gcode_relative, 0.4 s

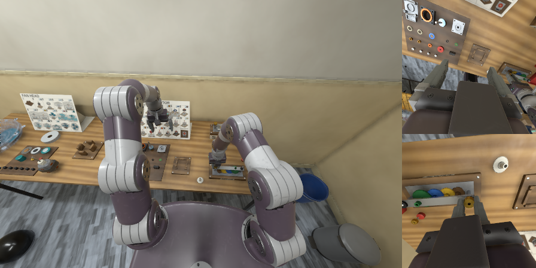R 415 -49 92, 1 0 -100, -14 99 0, 24. L 503 268 306, 0 0 -100, 18 -98 0, 94. Base. Camera 20 8 861, 64 6 -77, 9 -100 0

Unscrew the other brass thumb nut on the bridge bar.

T1 G91 G1 X-1.0 Y0.5 Z0.1 A0.0 B0.0 C-31.1 S39.4
T2 G91 G1 X-0.1 Y0.4 Z-0.1
